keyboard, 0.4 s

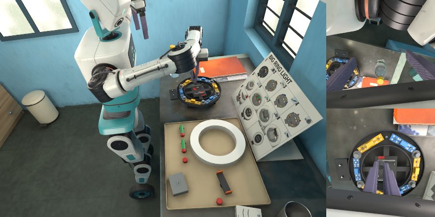R 97 669 874, -1 100 -1, 100 1 -6, 13. L -169 447 1037, 0 100 0, -41 0 91, 128. Base. Camera 789, -8 71 70, 99 11 0

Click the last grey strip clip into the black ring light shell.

R> d7 f16 w63 q8 x13
